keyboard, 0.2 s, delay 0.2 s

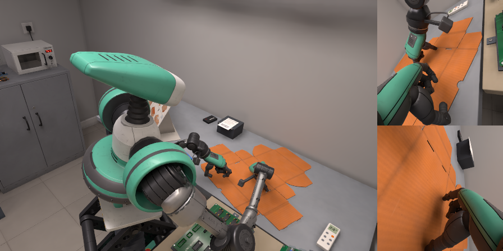R 384 832 851, 47 87 15, -27 -2 96, 73, tips 13 -12 123, 16 108 123, 6 44 75, -10 41 66, -22 39 60. L 177 805 829, 11 99 -1, -99 11 9, 29, tips 16 -17 107, 16 -77 108, 6 -44 74, -10 -40 66, -21 -39 60. Base. Camera 843, 3 54 84, 100 -5 0

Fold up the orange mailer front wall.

R> d1 f1 w1 x15 index 0 -1 0 L> a1 f9 w1
